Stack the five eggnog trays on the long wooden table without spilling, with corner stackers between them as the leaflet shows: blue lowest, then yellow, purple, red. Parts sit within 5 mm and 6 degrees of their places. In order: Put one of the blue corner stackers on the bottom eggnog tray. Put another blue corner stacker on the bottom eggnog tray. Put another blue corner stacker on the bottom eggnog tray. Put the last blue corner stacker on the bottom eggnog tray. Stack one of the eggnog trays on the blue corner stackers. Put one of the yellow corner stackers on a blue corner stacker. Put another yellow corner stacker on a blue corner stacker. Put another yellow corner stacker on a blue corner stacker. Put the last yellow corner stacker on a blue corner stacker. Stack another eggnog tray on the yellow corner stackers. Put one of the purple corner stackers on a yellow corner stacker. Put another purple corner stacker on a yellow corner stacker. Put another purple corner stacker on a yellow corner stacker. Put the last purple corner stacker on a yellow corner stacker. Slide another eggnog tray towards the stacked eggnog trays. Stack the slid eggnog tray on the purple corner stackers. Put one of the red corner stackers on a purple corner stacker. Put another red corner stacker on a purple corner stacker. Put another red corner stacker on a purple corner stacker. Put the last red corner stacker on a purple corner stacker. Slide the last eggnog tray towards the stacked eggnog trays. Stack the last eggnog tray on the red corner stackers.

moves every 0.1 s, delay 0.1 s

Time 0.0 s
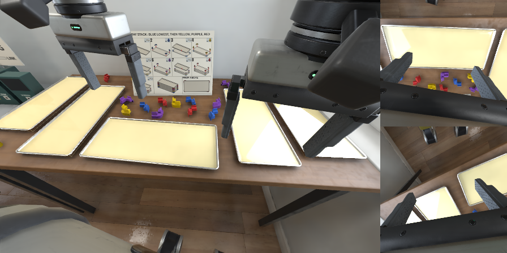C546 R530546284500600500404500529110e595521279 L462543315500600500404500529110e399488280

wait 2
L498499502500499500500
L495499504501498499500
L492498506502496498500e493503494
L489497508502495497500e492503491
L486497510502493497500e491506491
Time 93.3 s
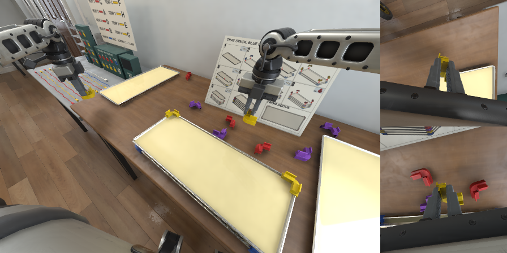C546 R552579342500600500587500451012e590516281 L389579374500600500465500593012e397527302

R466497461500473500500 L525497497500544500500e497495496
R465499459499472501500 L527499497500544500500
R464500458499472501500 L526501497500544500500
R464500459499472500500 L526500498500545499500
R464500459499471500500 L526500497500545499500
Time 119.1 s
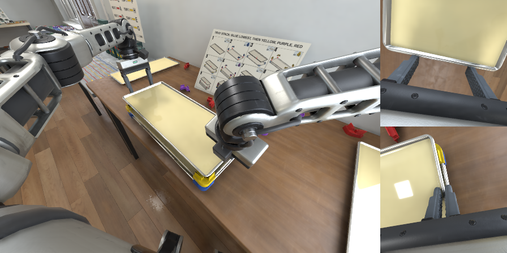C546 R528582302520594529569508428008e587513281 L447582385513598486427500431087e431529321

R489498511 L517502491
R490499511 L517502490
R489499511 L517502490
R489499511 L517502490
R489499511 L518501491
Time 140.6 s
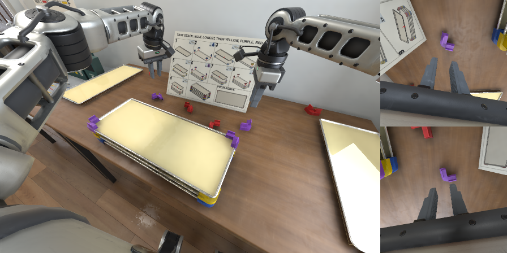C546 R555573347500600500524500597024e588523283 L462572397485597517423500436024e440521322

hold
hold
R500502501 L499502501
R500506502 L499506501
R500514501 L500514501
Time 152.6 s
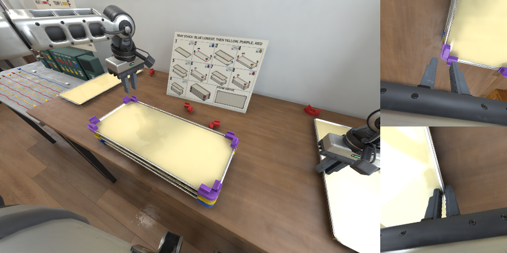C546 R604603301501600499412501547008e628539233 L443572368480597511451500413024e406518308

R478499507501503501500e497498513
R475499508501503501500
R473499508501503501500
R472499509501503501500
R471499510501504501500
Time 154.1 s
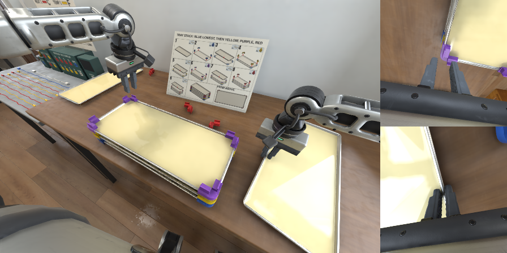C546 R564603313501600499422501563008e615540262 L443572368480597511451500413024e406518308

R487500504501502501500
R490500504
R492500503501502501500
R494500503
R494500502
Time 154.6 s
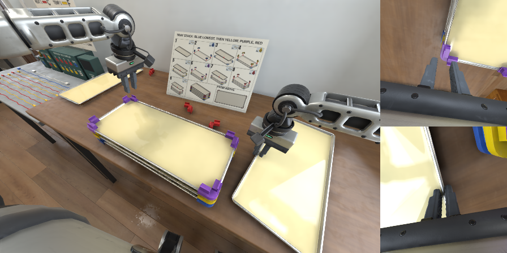C546 R559603315501600499424501565008e611540267 L443572368480597511451500413024e406518308

R496500501
R497500501
R498500501
R498500501501501501514
R498500501501501501513
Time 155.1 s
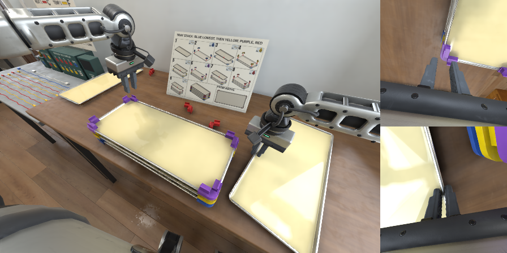C546 R557603315501600499424501565009e610540268 L443572368480597511451500413024e406518308

R500500500
R502500500500500501500
hold
R501499500
R500496499
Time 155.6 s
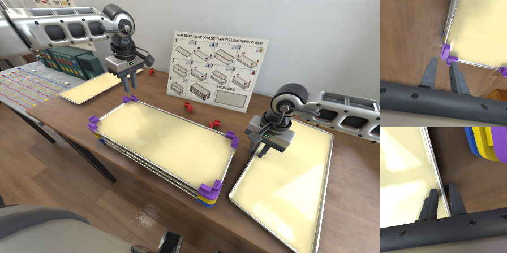C546 R557603316500600500424500565021e610540267 L443572368480597511451500413024e406518308

R500491500
R500487500
R500484500
R500483500
R501486500
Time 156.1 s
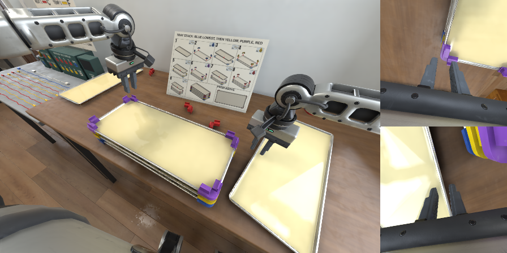C546 R557596315500600500424500565021e611538267 L443572368480597511451500413024e406518308

R501490500
R500495500
hold
hold
hold
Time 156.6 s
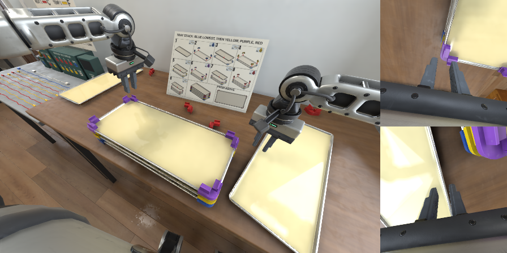C546 R557593315500600500424500565021e611536267 L443572368480597511451500413024e406518308

R503495501500502500500 L503500496500499500540
R509488502500505500500 L508500491500497499540
R521474505500513500500 L517500480500493499540
R533463508500520500500 L527500469499489498522
R543461510500526500500 L536500460499487498500e506493502
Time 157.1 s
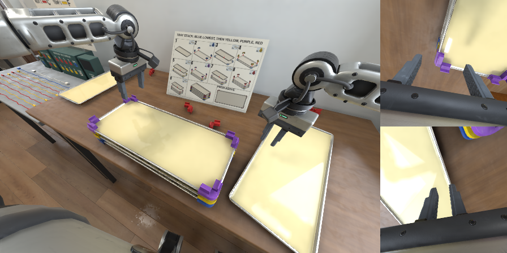C546 R564584317500600500434500575021e613533265 L448572361480598509458500409087e406518308

R548468512500530500500 L540500455499485498500e510491504
R550481513500531500500 L542500453499484497500e513492506
R551493512500531500500 L543500453499484497500e515491507
R552499512500532499500 L543500453499485497500
R552500513500532499500 L543500452499485497500
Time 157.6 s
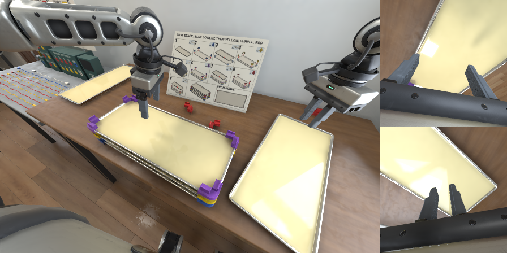C546 R594572325499600500492500600021e618527257 L473572334484599503488501401086e413512311

R551500513500531499500 L542501452499484496500
R551500513500531500500 L543501453499484496500
R551500513500531500500 L543500453499484497500e536487509
R550501512500531499500 L543500453499484497500e541485507
R545501512501527499500 L543500453500484497500e544486505
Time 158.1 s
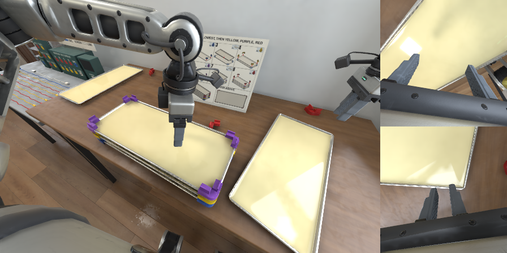C546 R619572331499600499545501589021e617527259 L494572311488599499516501401086e427508315

R537500510501523499500 L543500453500484497500e548486502
R525500507500515499500 L544500453500484496500
R513500504500507499500 L544500453501484496500
R504500502 L544500453501484497500
R501500501500501499500 L544500453501484497500
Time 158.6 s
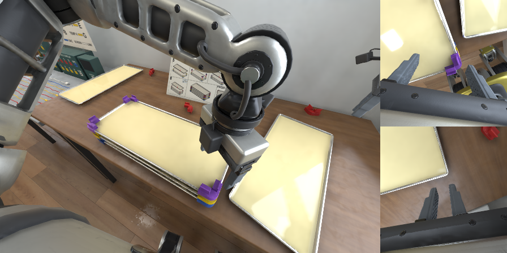C546 R634573334499600500570501571021e611527267 L517572285494600498545501411086e454500315

L544500453501485496500
L543500454501485497500
L539500458501486497500e546491469
L534500464501488497500
L523501476500492498500
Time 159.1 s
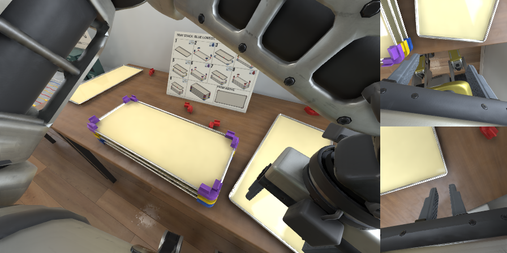C546 R634573335500600500571500571021e610526267 L539572261499600500568501426086e483494303

L512501488500496499500
L505500496
L501500499
hold
hold
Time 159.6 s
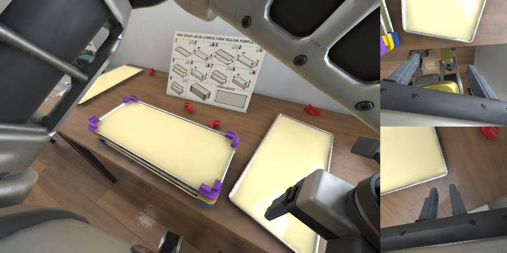C546 R634572335500600500571500571021e610526267 L544572256500600500572500431086e490494297

B500500501
B503500509
B506500521
R499501502 B508500527
B505500519
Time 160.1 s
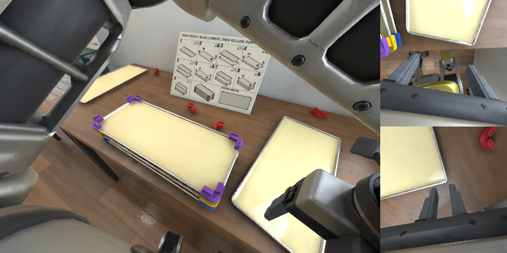C546 R634573335500600500571500571021e611527265 L544572256500600500572500430086e490494297

R500499499
R501499497
hold
hold
hold
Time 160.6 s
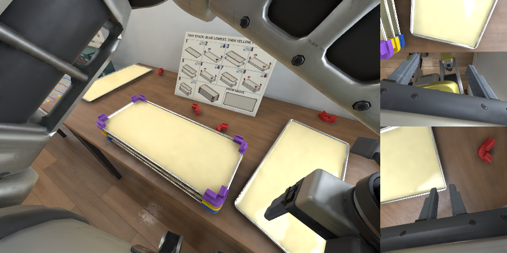C546 R634573334500600500571500571021e611526267 L544572256500600500572500430086e490494297

hold
R502513499 L500526500
R504527497 L500549500
R509535494500501500500 L500542500
R511534492 L500522500
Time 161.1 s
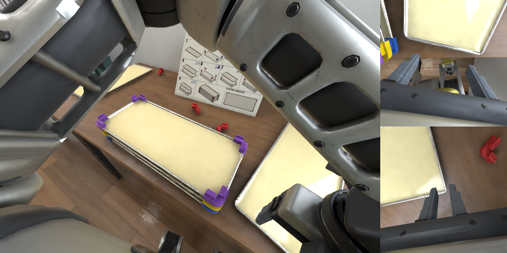C546 R635580333500600500571500571021e612529266 L544585256499600500572500430086e493498297

R509525493 L500509499
R506514497
R503506499
hold
hold
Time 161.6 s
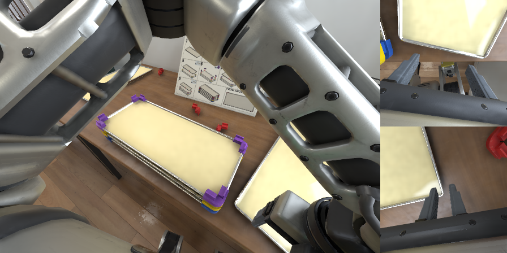C546 R638590331500600500571500570021e614535264 L544589256500600500572500430086e496500297

hold
Le499512509
Le498525518
Le498531519
Le499532516
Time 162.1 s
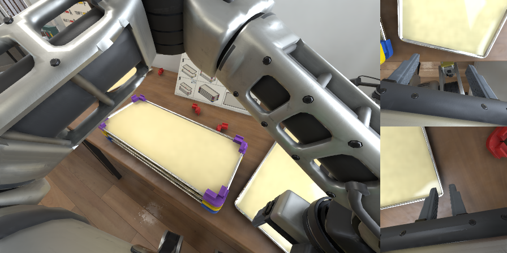C546 R639590331500600500571500570021e614535264 L544589256500600500572500430086e495505300

L500500500e499534514
Le499535512
Le499535509
Le500537506
Le500538504
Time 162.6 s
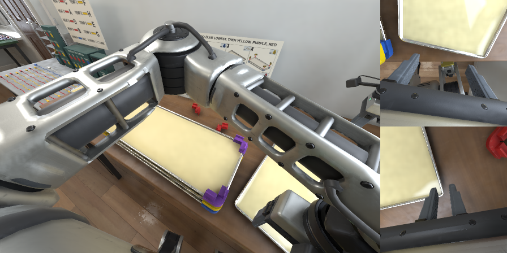C546 R639589331500600500571500570021e614534264 L544589256500600500572500430086e495524308

Le500537501
R499500500 L500501500501500499500e500530499
R498499502501500501500 L500502500503500497500e500515499
R495499504502500504500 L499505499506500494500
R489501507504500507500 L498511500509500491500
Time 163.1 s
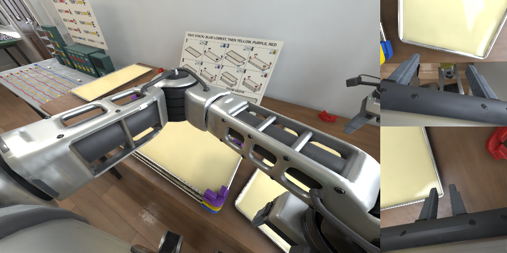C546 R638589332499600501571500570021e614534264 L544589256503600503572500431086e495540308

R486501510505500508500 L499516500509500491500
R485501511505500509500 L499520500505500495500
R484503512505500510500 L500521500502500498500
R484507512505500510500 L500519500
R486512511505500509500 L500515500
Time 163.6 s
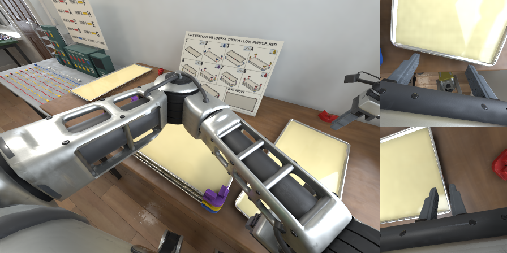C546 R629591338480597511571507570021e612537266 L544600256514598514572500431086e495542308

R489518508504500507500 L500509500
R492520505502499505500 L500504500
R497519502501500502500
R499515501
R500509500
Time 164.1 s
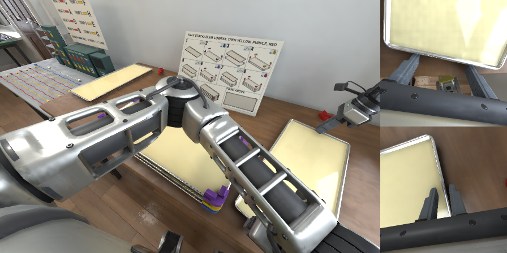C546 R626601341473595514570510571021e610543268 L544603256514598514572500431086e495543308

R500504500 L500500501
L501500502
L502500502
hold
hold
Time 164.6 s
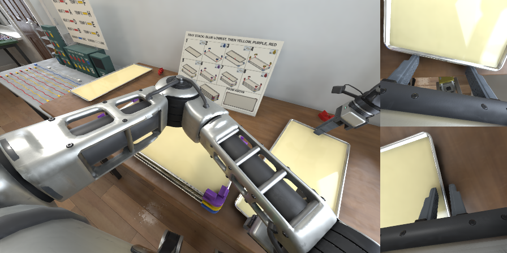C546 R625602341473595514570509571021e609543268 L544603257514598514572500430086e495543308

R500500500500500500479
hold
hold
hold
hold
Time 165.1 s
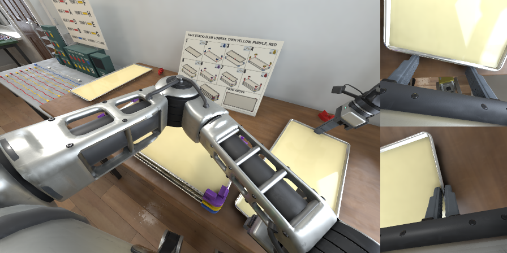C546 R625602341472595514570510571007e609543268 L544603257514598514572500431086e495543308

R499500500 L501500501
R498501499500499500500 L503500503
R497501499499499501500 L504499505501499499500
R495501497498499502500 L506499508502499498500
R493502496498499502500 L508498510503499497500
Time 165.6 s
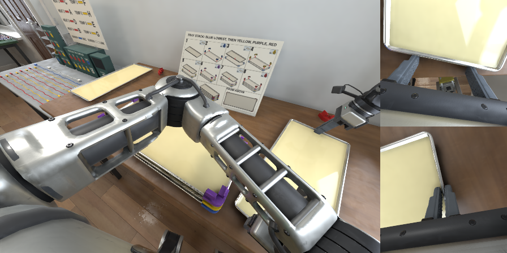C546 R625602341472595514570510571007e609543268 L544603257513598513572500430086e495543308

R491502495497498502500 L510497513504499497500
R490502495497498503500 L511497514
R489502494 L511497515504498496500
R488502493496498504500
hold
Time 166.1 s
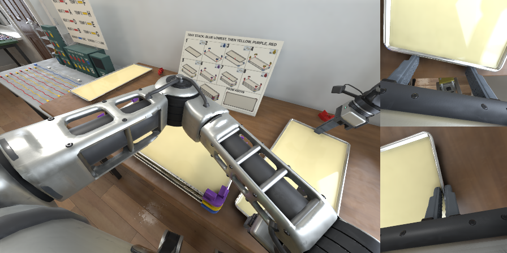C546 R625601341473595514570509571007e609543268 L544603257513598514572500430086e494543308

hold
hold
R488502494 L511497513
R488501494 L512496513
R488499494 L512495513
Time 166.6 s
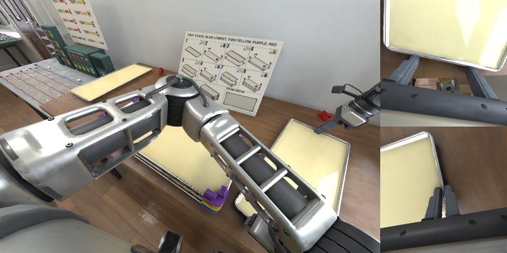C546 R626602341472595514569510571007e609543269 L544603257513598513572500430086e494543308

R488498494 L512494513
R488496494 L511493513
R488496494497498504500 L511493514505498495500
R488497494 L511493514
hold
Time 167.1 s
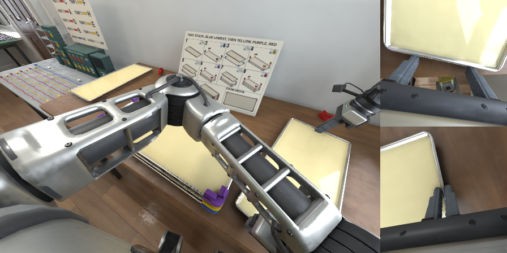C546 R625600341472595514569510571007e608543269 L545601257513598514572500431086e495542307

R488498494 L511495513
hold
hold
hold
R488498494 L511495514
